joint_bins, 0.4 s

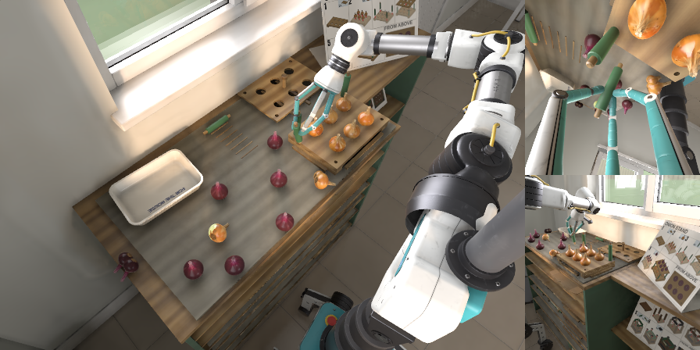R joints 99 91 -110 100 -54 67 8, 441 -342 153, 13 61 -79, -98 20 -1, 13, tips 0 -25 201, 6 3 201, -6 4 200. Torso joints 365. Base. Camera 136 308 969, 32 -46 -83, -83 -56 -1

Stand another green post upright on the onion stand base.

134 176 95 135 169 144 65 0 128 128 128 128 128 128 128 128 128 128 128 128 128
